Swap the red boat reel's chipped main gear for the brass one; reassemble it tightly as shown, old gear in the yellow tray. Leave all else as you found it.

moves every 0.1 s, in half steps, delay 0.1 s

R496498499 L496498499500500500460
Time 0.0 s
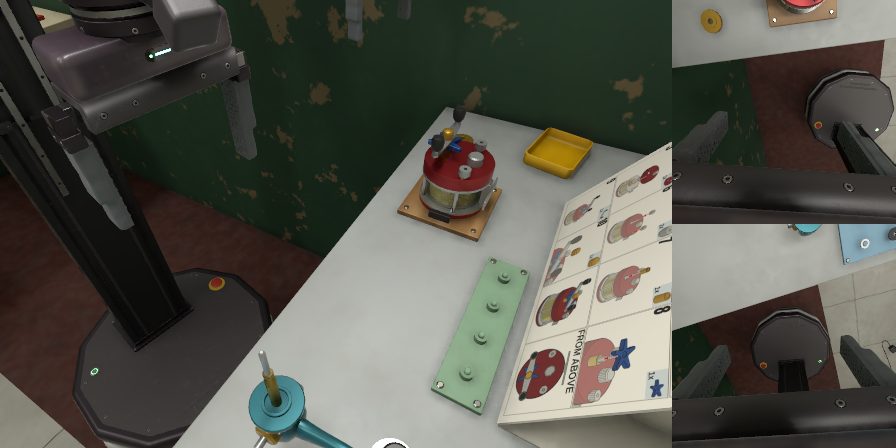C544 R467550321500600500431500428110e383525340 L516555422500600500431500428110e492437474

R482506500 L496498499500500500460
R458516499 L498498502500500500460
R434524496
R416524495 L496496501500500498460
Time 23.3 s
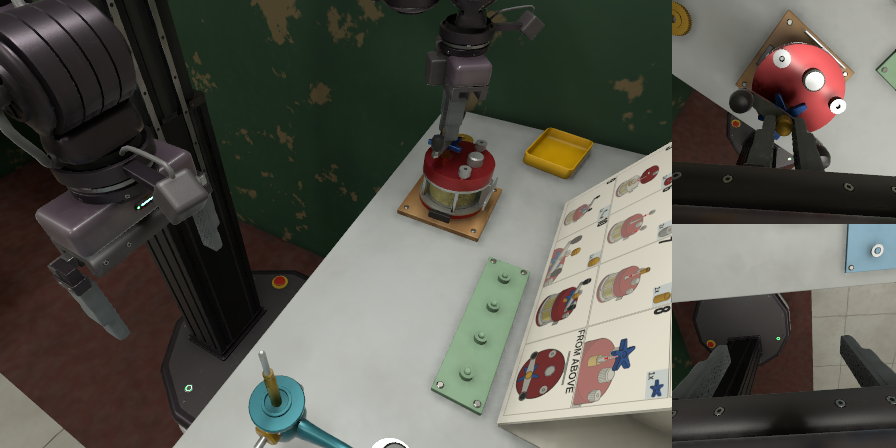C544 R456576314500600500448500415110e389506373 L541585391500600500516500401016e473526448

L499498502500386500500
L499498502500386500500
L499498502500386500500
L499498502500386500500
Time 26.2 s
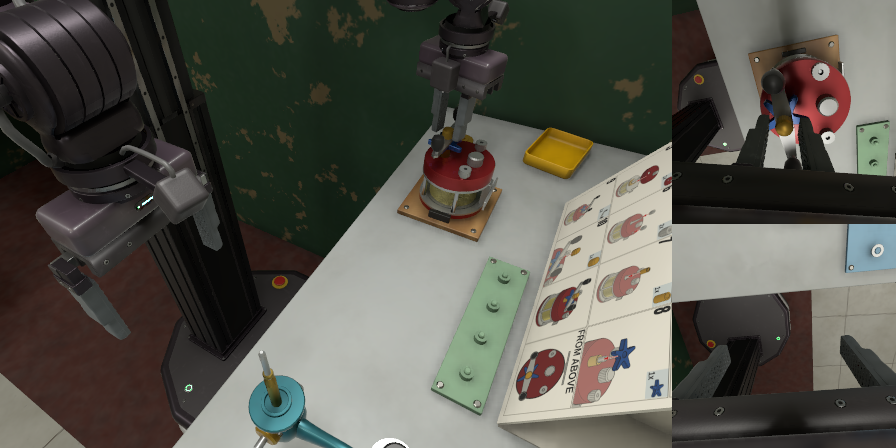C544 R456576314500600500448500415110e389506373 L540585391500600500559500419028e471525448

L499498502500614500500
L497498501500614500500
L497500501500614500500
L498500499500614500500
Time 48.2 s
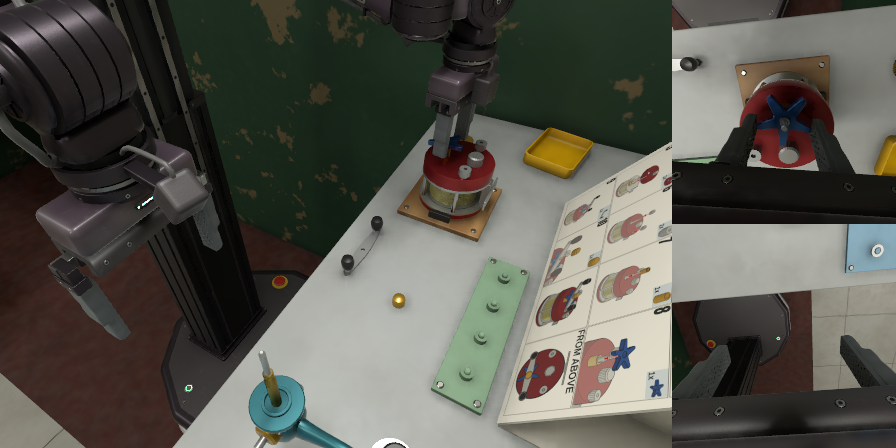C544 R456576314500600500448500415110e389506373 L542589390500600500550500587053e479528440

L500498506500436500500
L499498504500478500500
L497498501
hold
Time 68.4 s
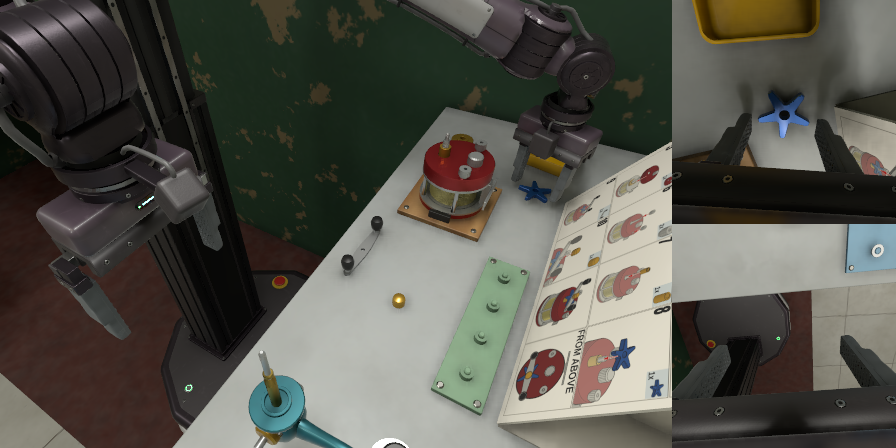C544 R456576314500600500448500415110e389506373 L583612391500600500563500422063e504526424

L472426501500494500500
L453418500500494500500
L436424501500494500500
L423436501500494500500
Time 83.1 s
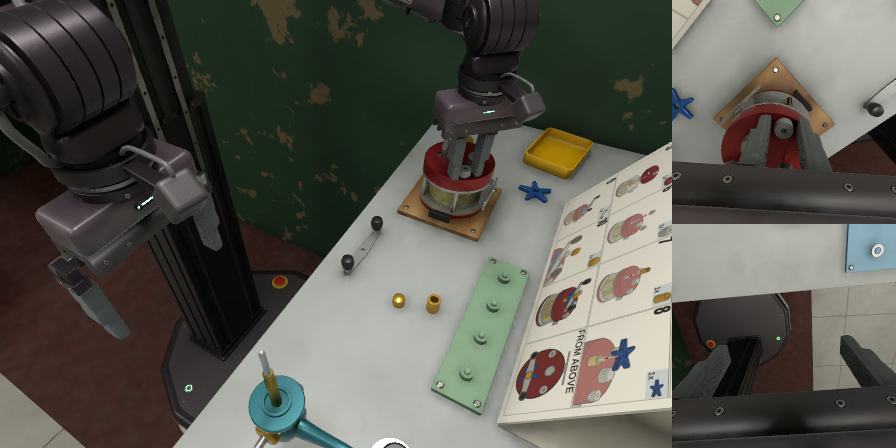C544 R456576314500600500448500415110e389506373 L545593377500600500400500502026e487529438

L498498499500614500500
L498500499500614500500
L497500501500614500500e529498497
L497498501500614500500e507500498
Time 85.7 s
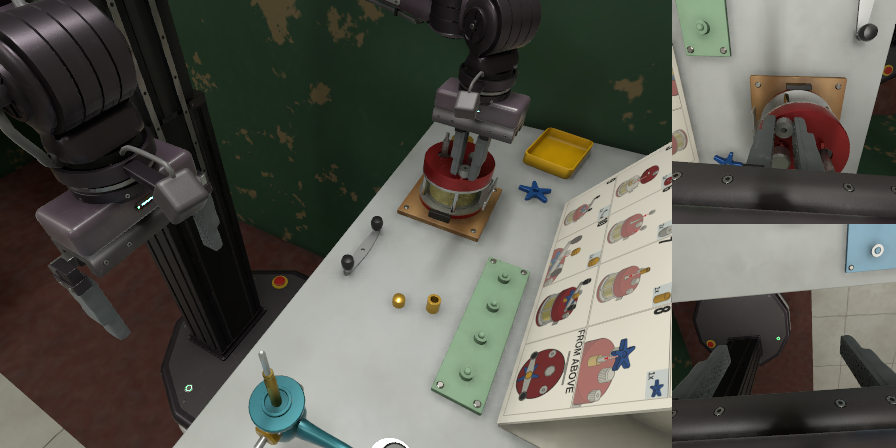C544 R456576314500600500448500415110e389506373 L545593377500600500412500548017e483528439

L498498499500384500500
L498498499500384500500
L500498500500386500500
L500498500500386500500
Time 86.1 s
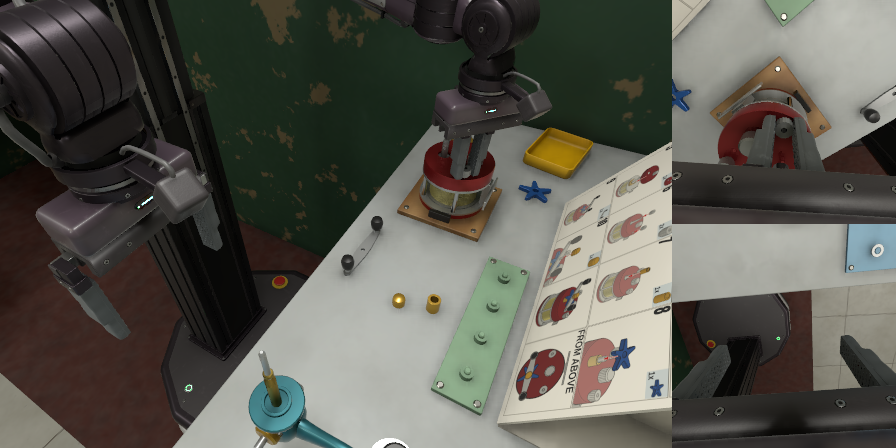C544 R456576314500600500448500415110e389506372 L545593377500600500408500462017e481528439

L500498500500386500500
L500498500500386500500
L500498500500384500500
L500498500500384500500
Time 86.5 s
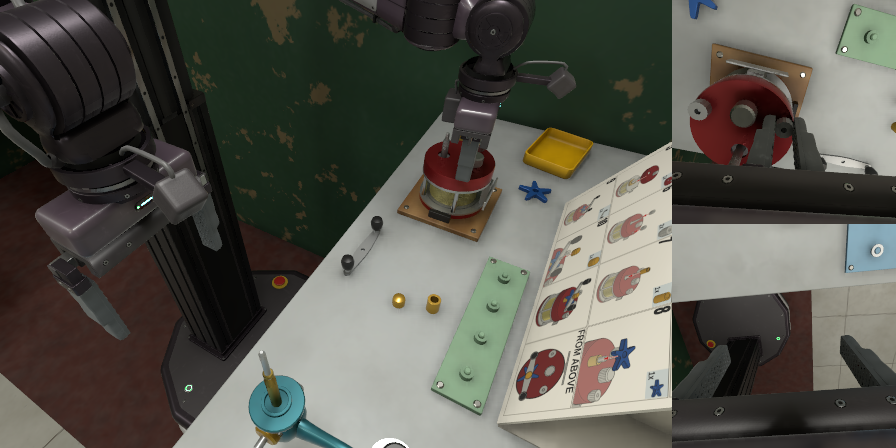C544 R456576314500600500448500415110e389506372 L545593377500600500472500404016e481528438

L500498500500386500500
L499498502500386500500e510502472
L499498502500386500500
L499498502500386500500
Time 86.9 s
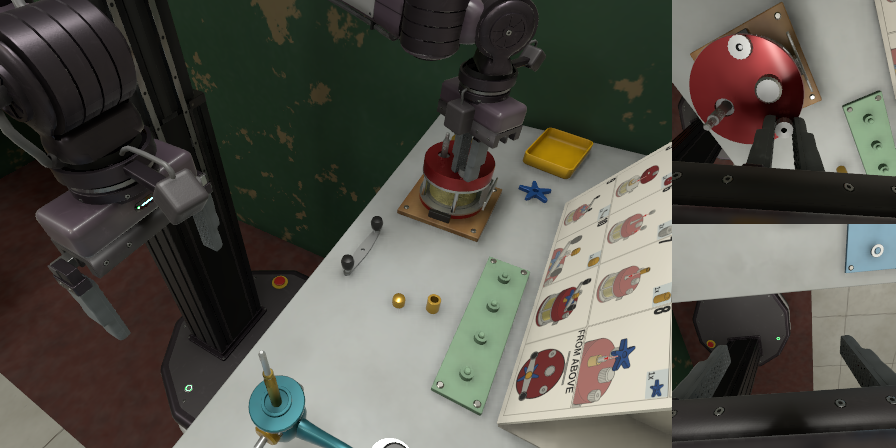C544 R456576314500600500448500415110e389506373 L545593377500600500566500425016e482529432

L499498502500386500500
L499498502500386500500e504500476
L499498502500386500500e502500494
L499498502500386500500e503500503
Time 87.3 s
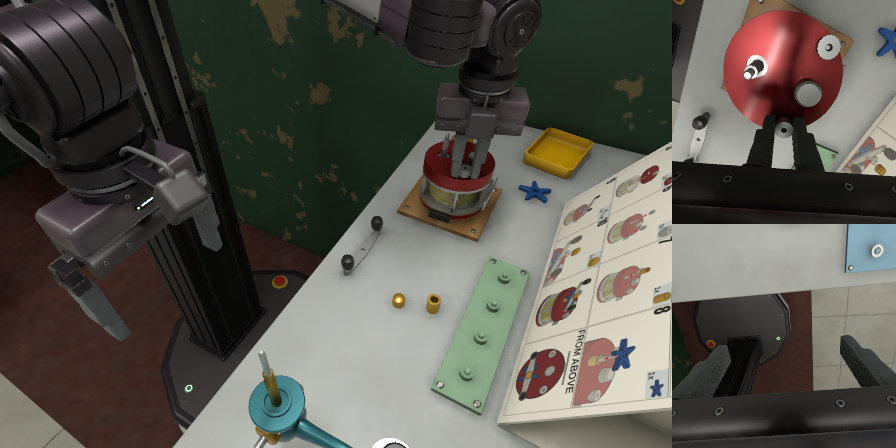C544 R456576314500600500448500415110e389506373 L545593377500600500600500492016e483529427

L499498502500386500500e504500501
L499498502500386500500e504500501
L499498502500386500500e502500501
L497498501500394500510e503500499
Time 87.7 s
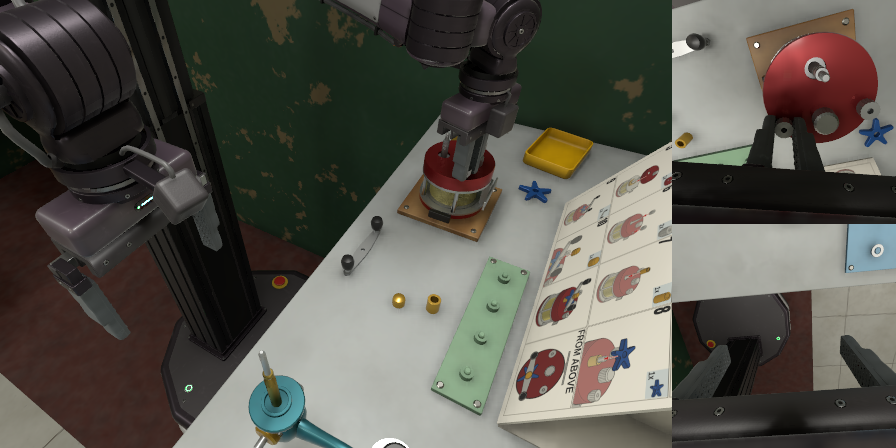C544 R456576314500600500448500415110e389506373 L545593377500600500569500572016e483529427

L497498501500434500500
L497498501500478500500
hold
hold
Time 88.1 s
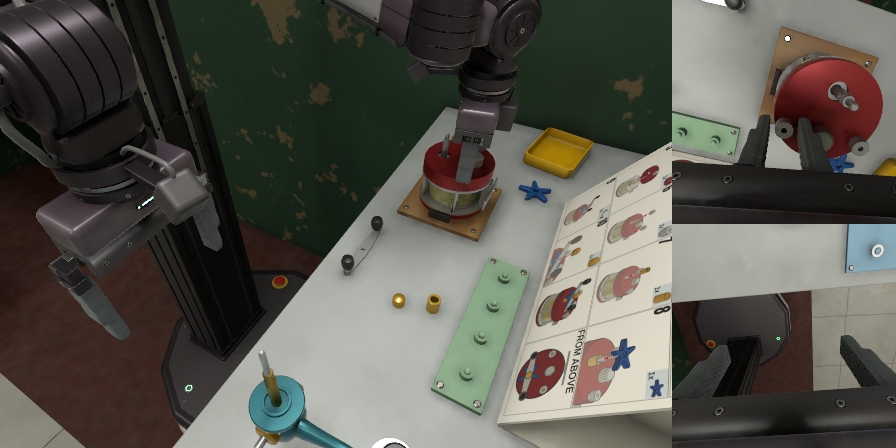C544 R456576314500600500448500415110e389506373 L545593377500600500535500594027e483529426

hold
hold
L499498502500550500500
L499498502500598500500
L499500502500612500500
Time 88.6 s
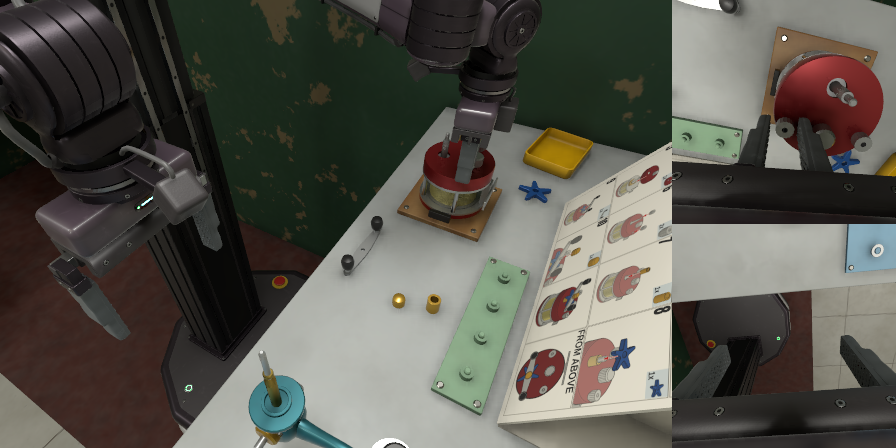C544 R456576314500600500448500415110e389506373 L545593376500600500549500587026e483529428

L499500502500614500500
L499498502498614499500
L499498502498614499500
L497498501500614500500
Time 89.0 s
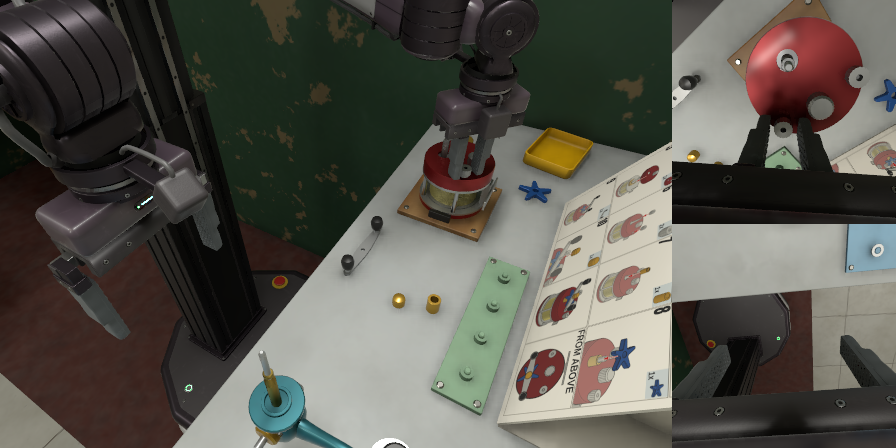C544 R456576314500600500448500415110e389506373 L545593377500600500599500517026e482529434

L497500501500614500500
L499500502500614500500
L500498500500614500500
L500498500499614502500
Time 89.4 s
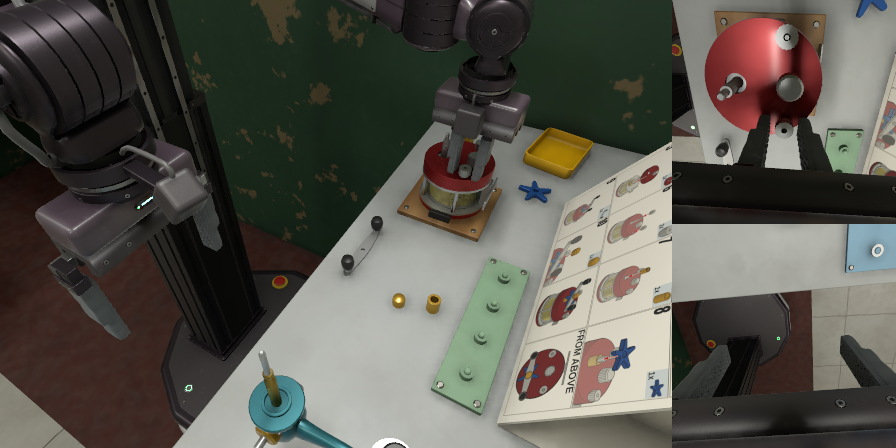C544 R456576314500600500448500415110e389506373 L545593377500600501575500434026e481528438

L497500501499614502500
L497500501500614500500
L497498501500614500500
L499498502500614500500
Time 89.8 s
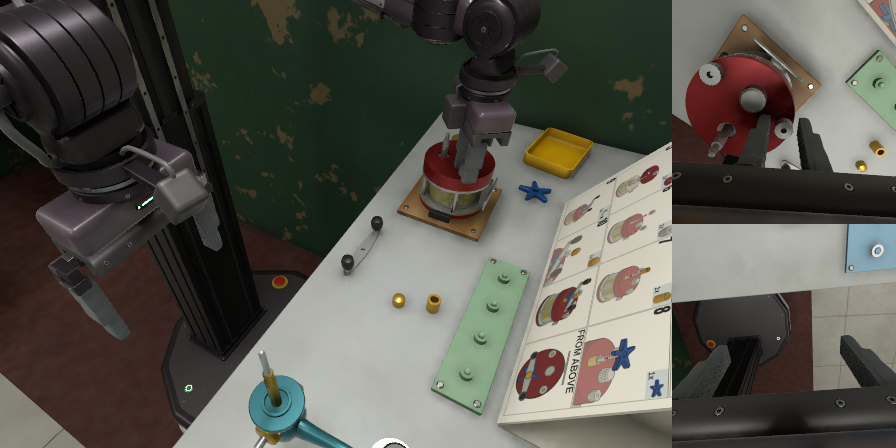C544 R456576314500600500448500415110e389506373 L545593377500600501485501401026e481528440

L499498502500614500500
L498500499499614502500
L498500499499614502500e519502488
L498498499500614500500
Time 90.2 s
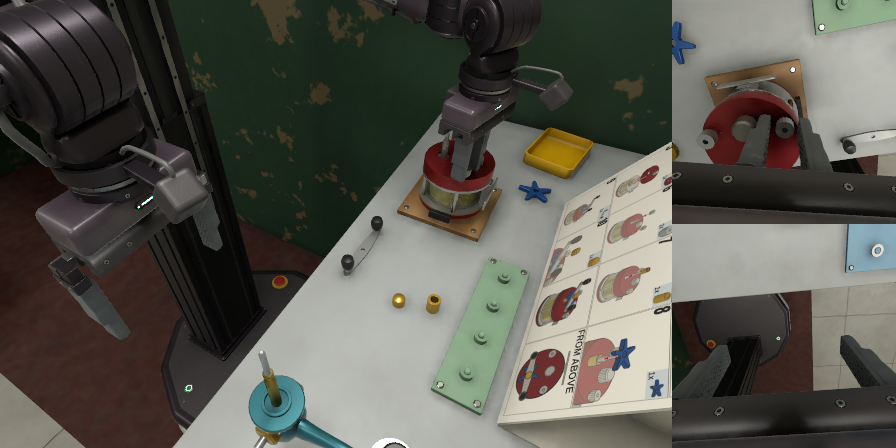C544 R456576314500600500448500415110e389506373 L545593377500600500420500440026e483528439

L499498502500614500500
L499498502500614500500
L497500501500614500500
L497498501500614500500
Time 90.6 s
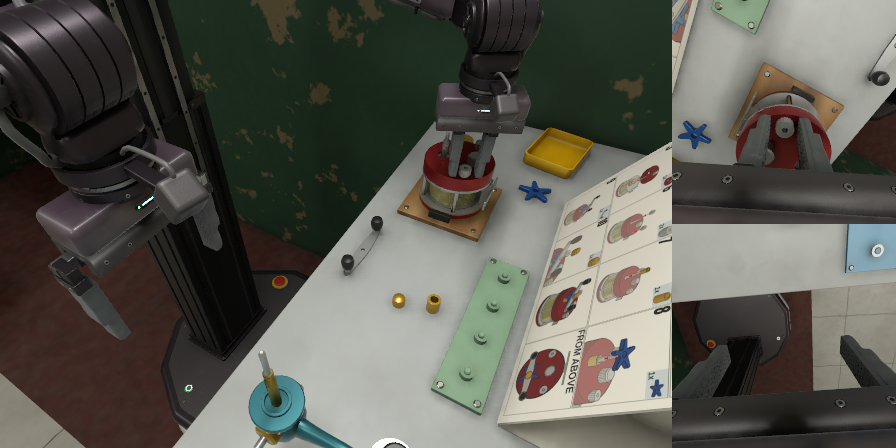C544 R456576314500600500448500415110e389506373 L545593377501600500406501535026e490529438

L497500501500614500500e523498495
L498500499499612502500e506500494
L497498501502614501500e500500494
L498498499500614500500e501500498
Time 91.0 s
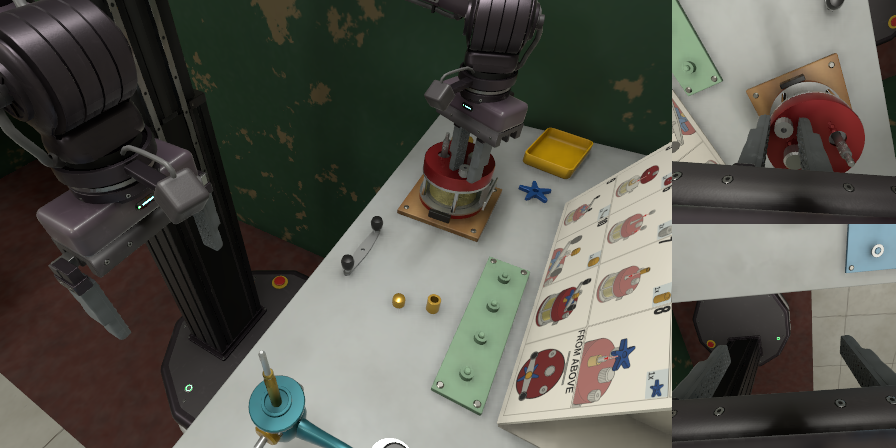C544 R456576314500600500448500415110e389506373 L545593377500600500458500591026e493529437

L498498499500614500500e500500500
L500498500500614500500e500500500
L499500502500606500473e502502501
L497500501500566500500
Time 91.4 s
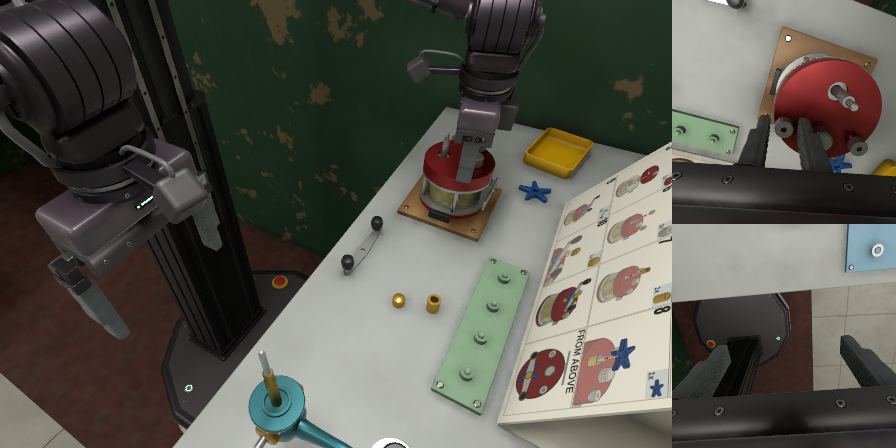C544 R456576314500600500448500415110e389506373 L545593377500600500543500590026e493528437

L497498501500522500500
hold
hold
hold
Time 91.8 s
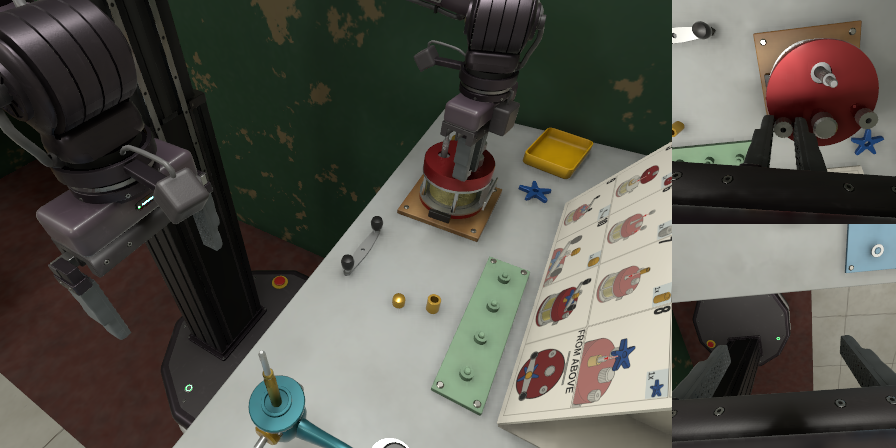C544 R456576314500600500448500415110e389506373 L545593377500600500568500574016e494529437

hold
hold
L499498502500450500500
L499498502500402500500
L499498502500388500500
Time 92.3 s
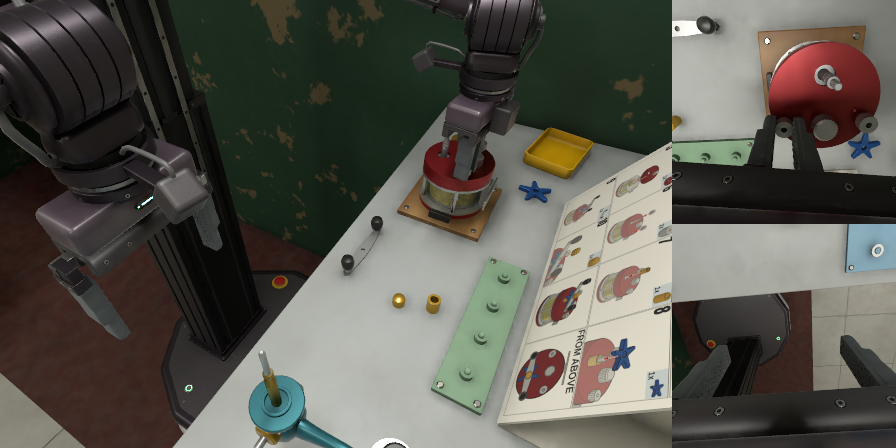C544 R456576314500600500448500415110e389506373 L545593377500600500555500583016e492529437

L499498502500386500500
L499498502500384500500
L499498502500382500500
L499498502500384500500
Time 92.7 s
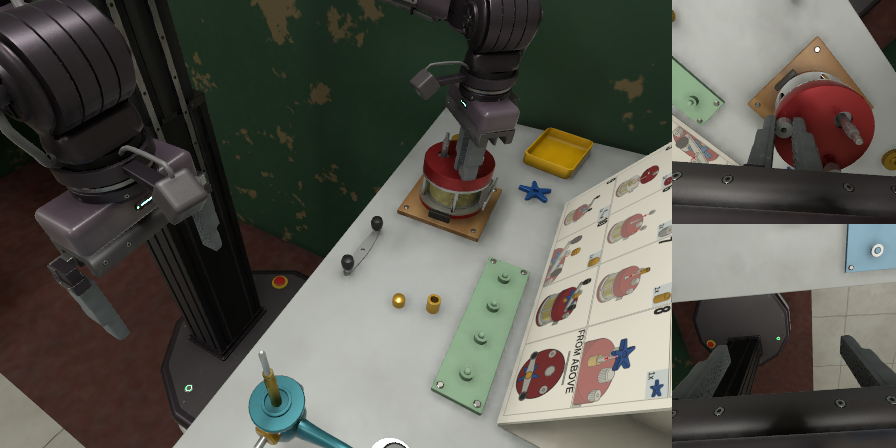C544 R456576314500600500448500415110e389506373 L545593377500600500471500596016e486529438

L500498500500386500500
L500498500500386500500
L500498500500386500500
L500498500500386500500
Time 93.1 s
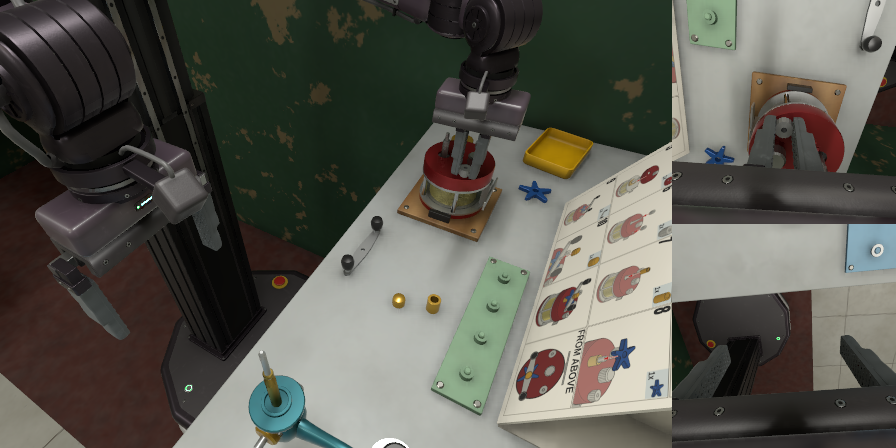C544 R456576314500600500448500415110e389506373 L545593377500600500407500537016e482528439

L500498500501386498500
L499496502500386500500
L499496502498386499500
L500496500501386498500
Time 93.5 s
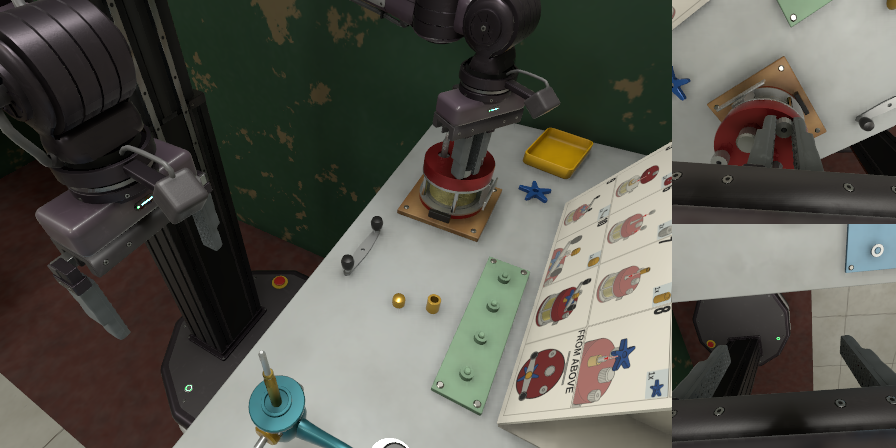C544 R456576314500600500448500415110e389506373 L545593377500600500413500451016e480528439

L500496500500386500500
L500496500498386499500
L500496500500386500500
L500496500500386500500e511502476
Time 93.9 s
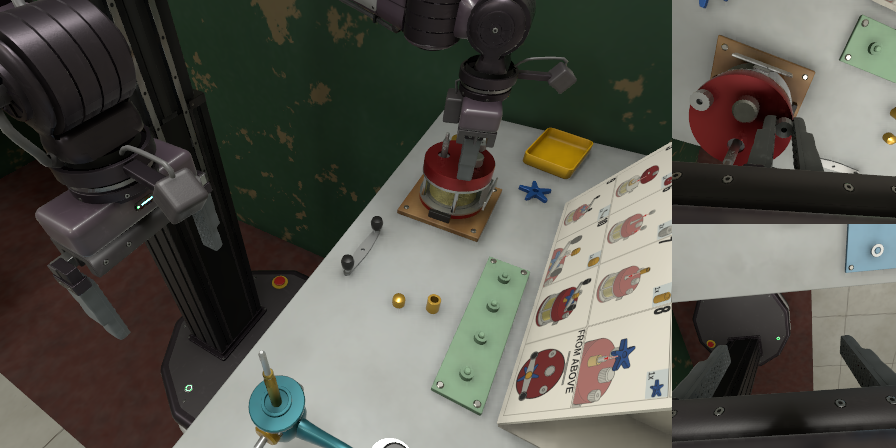C544 R456576314500600500448500415110e389506373 L545593377500600500494500400015e482529437

L500496500499386497500
L499496502498386499500
L499496502500386500500
L499496502500386500500
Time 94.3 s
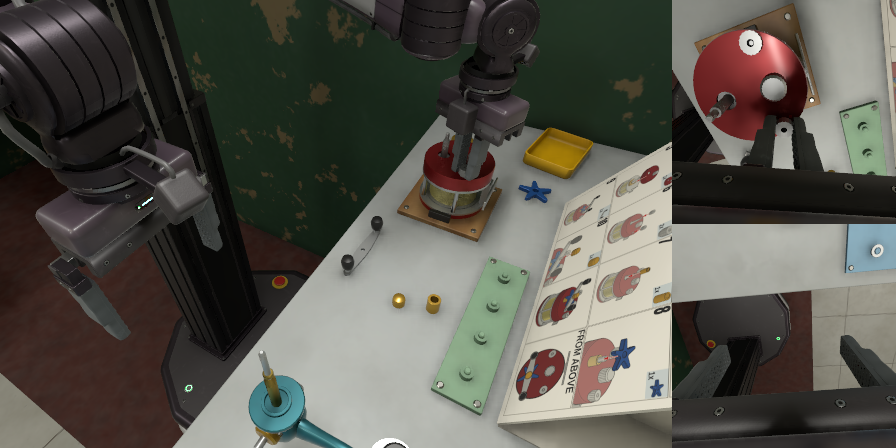C544 R456576314500600500448500415110e389506373 L545593377500600500566500425015e483529432

L499494502498386499500e505500480
L499494502501386498500e504500495
L499494502500386500500e505500504
L499494502500386500500e505500504
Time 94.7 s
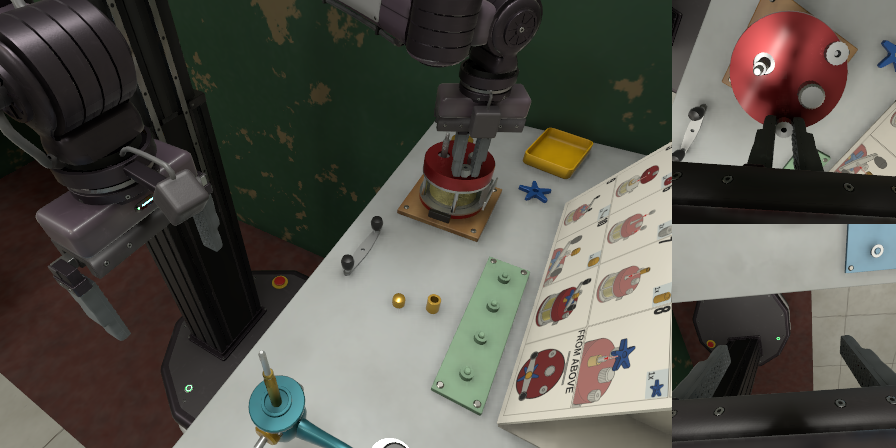C544 R456576314500600500448500415110e389506373 L545592377500600500599500515015e484529428

L499498502500386500500e502502501
L500500500500386500500e502502501
L499500502500394500500e502502501
L499498502501434498500
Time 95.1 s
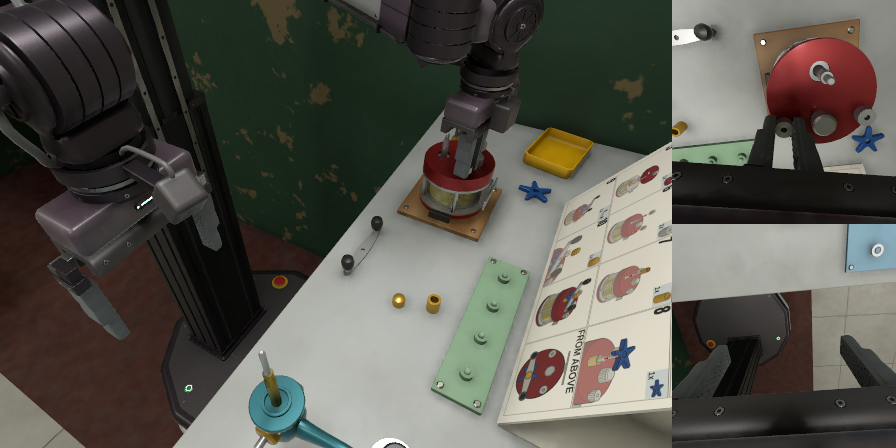C544 R456576314500600500448500415110e389506373 L545592377500600500561500579015e484529428

L497498501501478498500
hold
hold
L499486502500528500500
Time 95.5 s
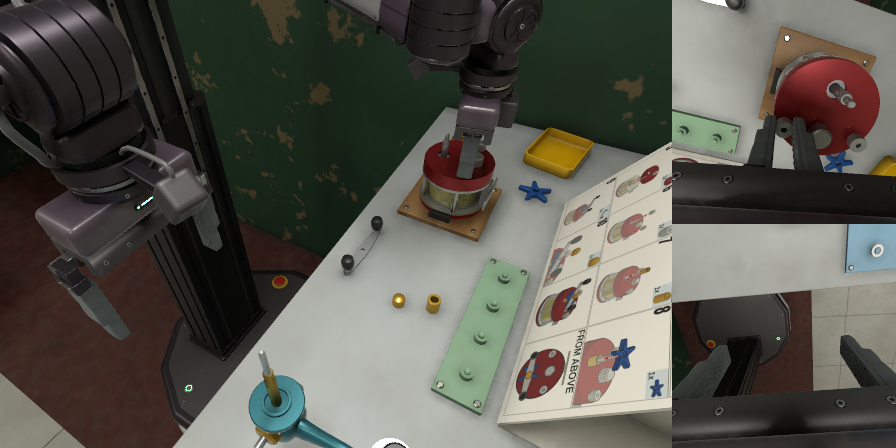C544 R456576314500600500448500415110e389506373 L545592377500600500535500594015e485529428

L496474499500558500500
L485482488499580502500
L470498477499596502500
L454514462500604500500
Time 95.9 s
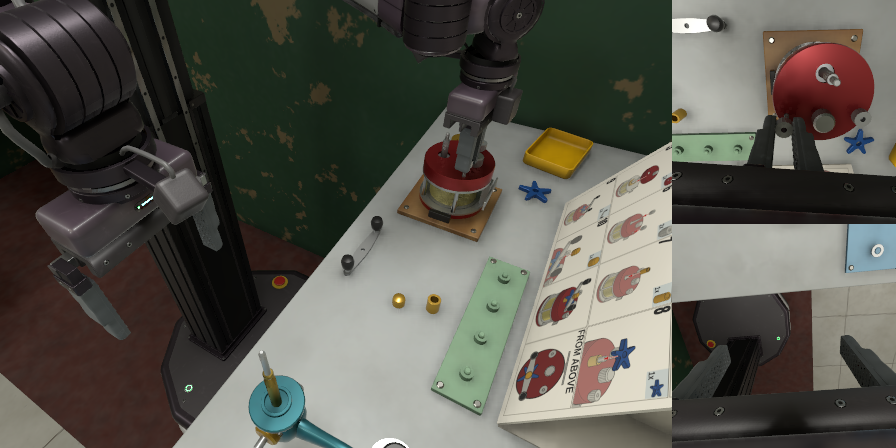C544 R456576314500600500448500415110e389506373 L544588375500600500568500573015e488529434

L446526453498604499500
L443534450498604499500
L443538450498602499500
L443540450500604500500e490498499
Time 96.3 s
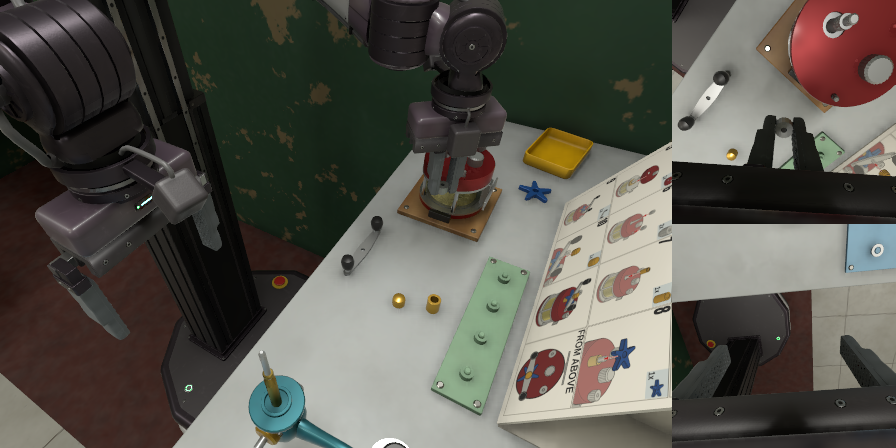C544 R456576314500600500448500415110e389506373 L533594366500600500600500501015e483529434

L445540453500604500500e499498497
L446542453497604501500e503500491
L446542453497604501500
L450540457499604502500
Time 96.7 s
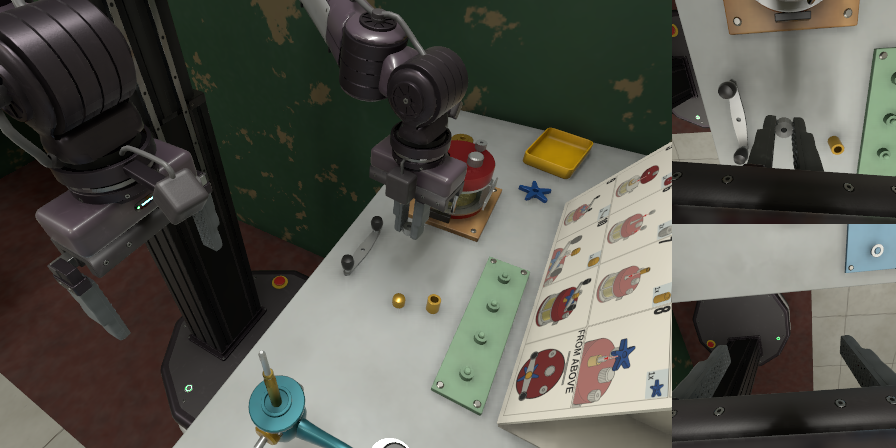C544 R456576314500600500448500415110e389506372 L521603355500600501569500428015e483529433

L455536461499602502500
L465530468497602501500
L476526479498600499500
L488522492500586500500
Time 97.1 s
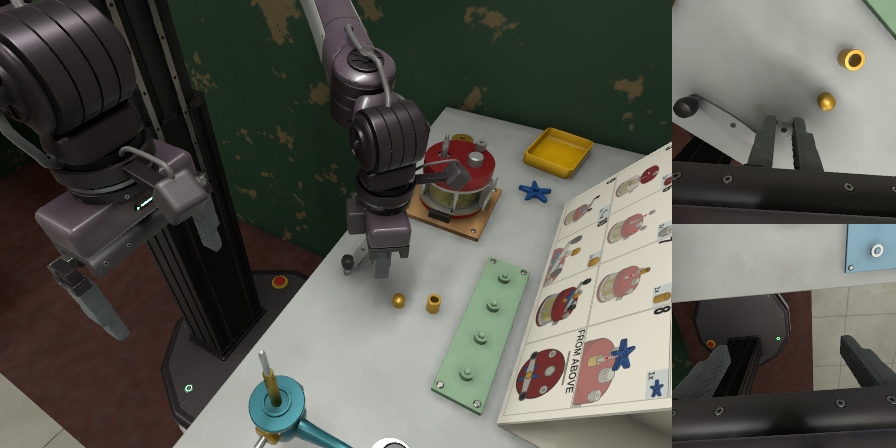C544 R456576314500600500448500415110e389506372 L511612346500600500496500400015e488529429

L496518499500566500500
L499512502500536500500
L501508503500510500510
hold
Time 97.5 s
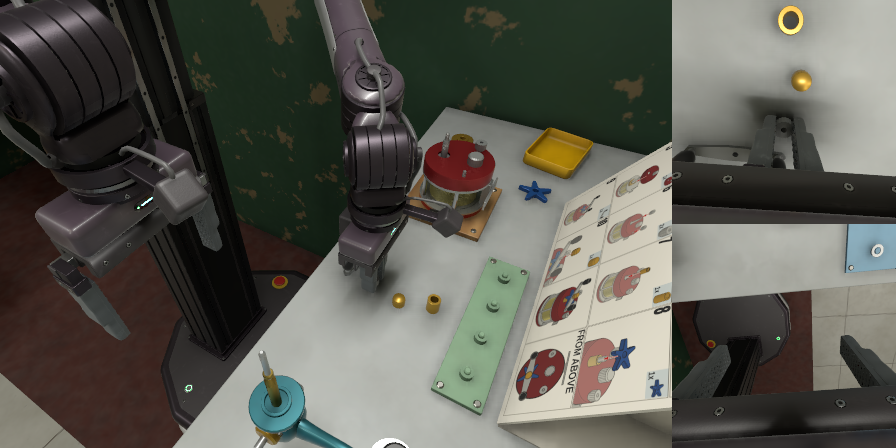C544 R456576314500600500448500415110e389506373 L509617345500600500447500415015e493528427

hold
L499500502
hold
hold
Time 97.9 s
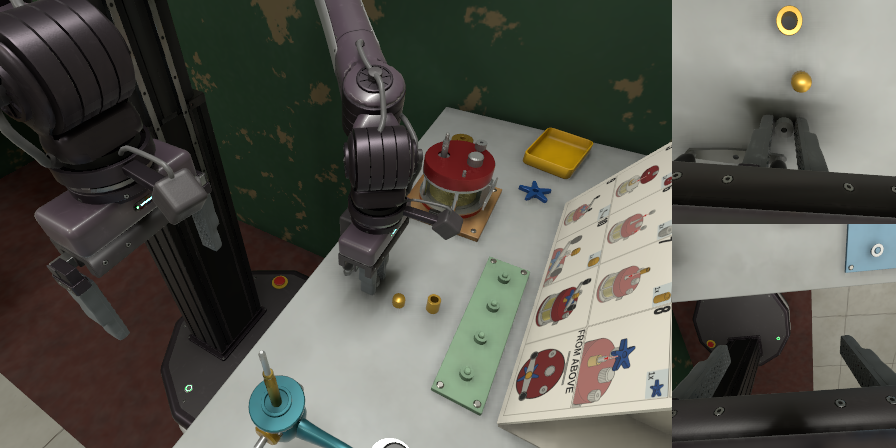C544 R456576314500600500448500415110e389506373 L509617344500600500447500415026e493528427

hold
hold
L499480502500526500500
L501460503500556500500
L512448513499580502500
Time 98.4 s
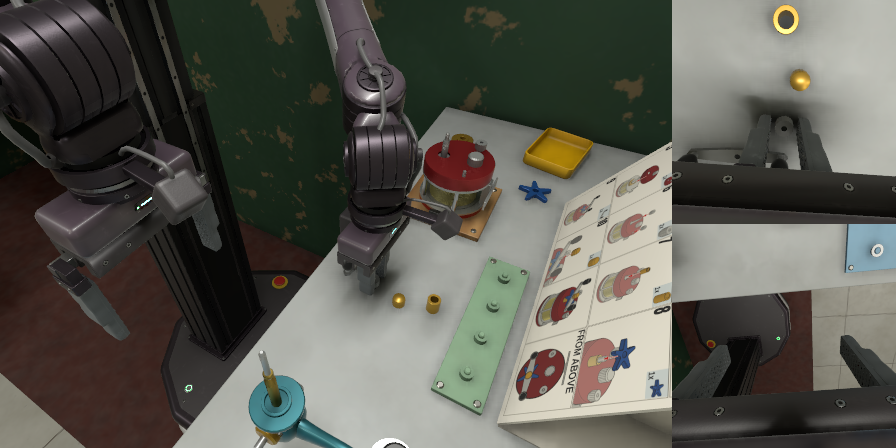C544 R456576314500600500448500415110e389506373 L509615345500600500441500419025e494528427

L524444530499598502500
L540442548500604500500
L556444562500604500500e512498527
L565452569502604501500e507498517
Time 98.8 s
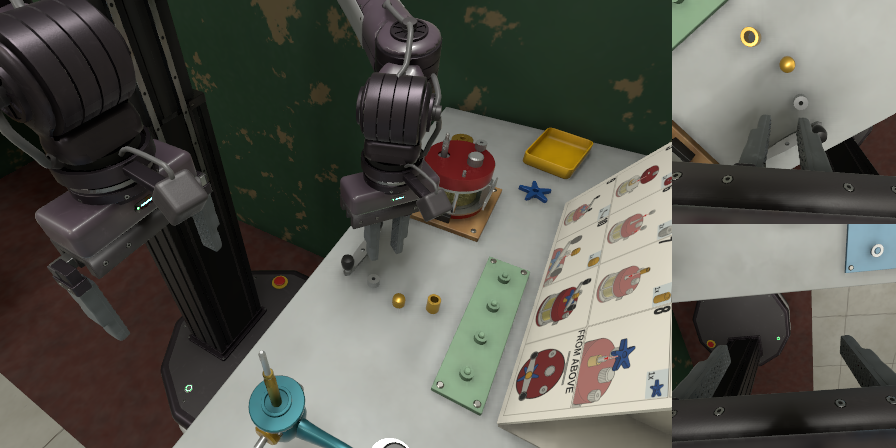C544 R456576314500600500448500415110e389506373 L515603350500600499403500477025e496528434

L568458573502606501500e497500508
L567462575502606501500e477504498
L566464572500602500500e457506483
L557470567500592500500e450504467
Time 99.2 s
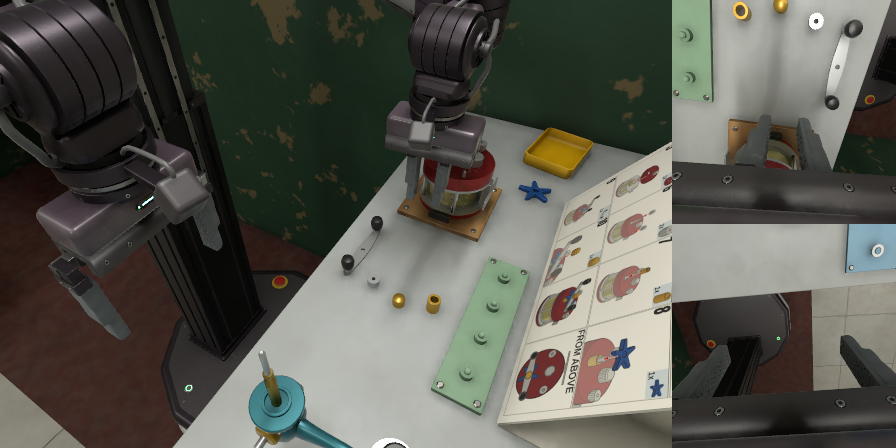C544 R456576314500600500448500415110e389506373 L530593366500600499417500555025e495528437

L551476560503582499500e450502461
L551480558503580499500e457500459
L551484560502582501500e470498460
L552484563502584501500e485496463
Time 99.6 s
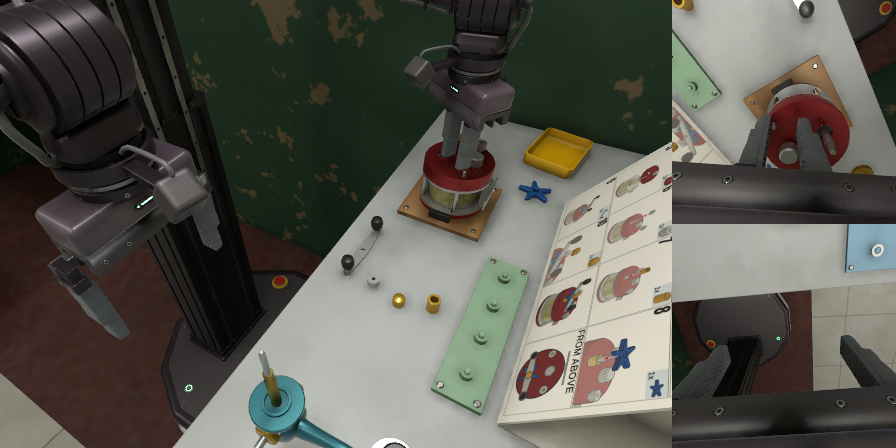C544 R456576314500600500448500415110e389506373 L543587379500600499469501595025e485529429

L553490559501590498500e504498482
L548500555501598498500e518502504
L532518537500590500500e527504544
L511534512500572500500e534502578
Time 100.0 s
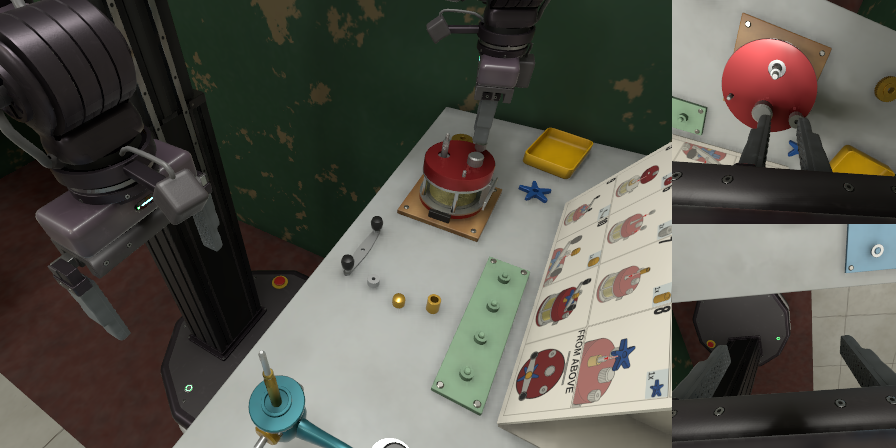C544 R456576314500600500448500415110e389506373 L554586392500600500538500592025e485529425

L499538504500542500500e530500576
L495530502500514500474e519498553
L496514501e509498529
Le502500511
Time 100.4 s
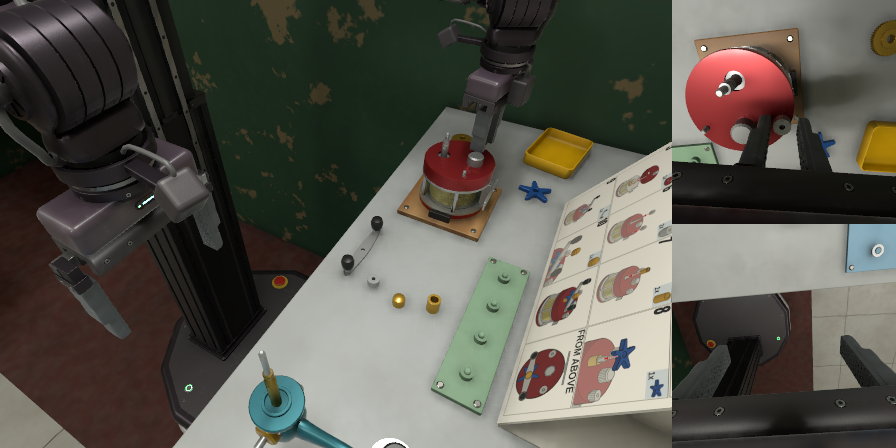C544 R456576315500600500448500415110e389506373 L556593394500600500568500574025e491528440

hold
hold
hold
L500498500500450500500
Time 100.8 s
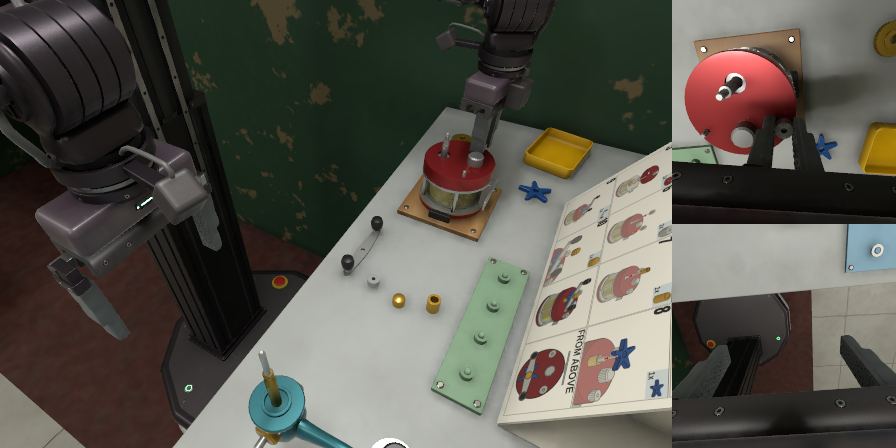C544 R456576314500600500448500415110e389506373 L556593394500600500568500574016e491528440

L500498500500402500500
L500498500501386498500
L499498502500384500500
L499498502500386500500
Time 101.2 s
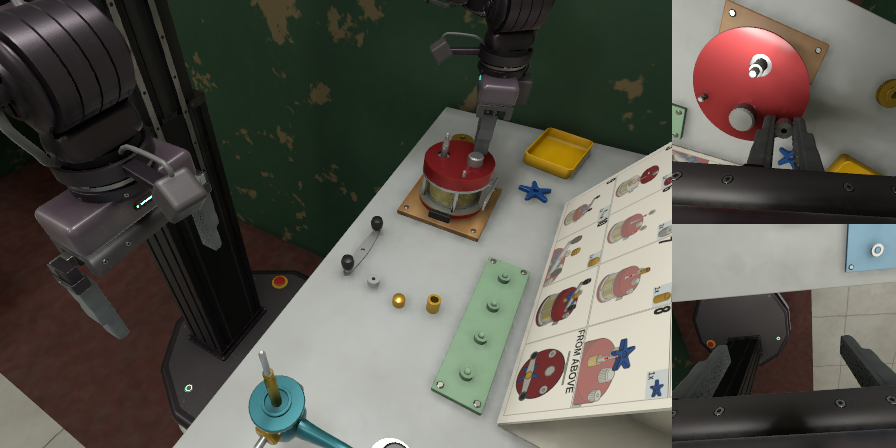C544 R456576314500600500448500415110e389506372 L556593394500600500515500599016e486528439

L499498502500386500500
L499498502500386500500
L497498501500386500500
L500498500500386500500
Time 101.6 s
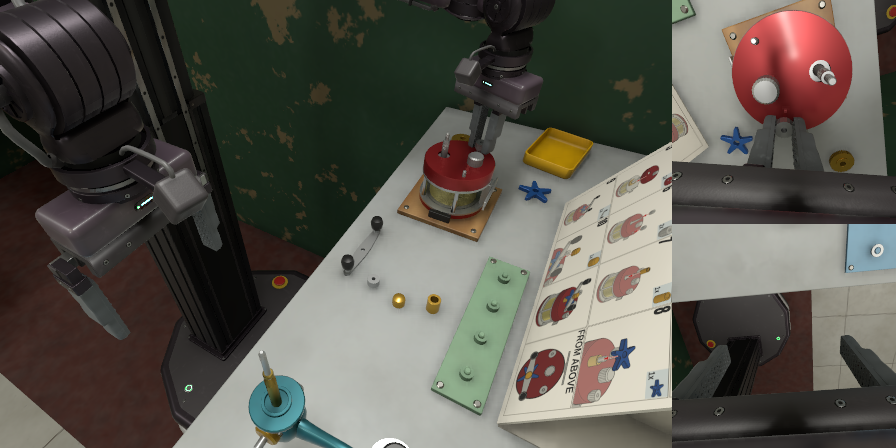C544 R456576314500600500448500415110e389506372 L556593394500600500432500574016e481528438

L500498500500386500500
L500498500500386500500
L500498500500386500500
L500498500500386500500
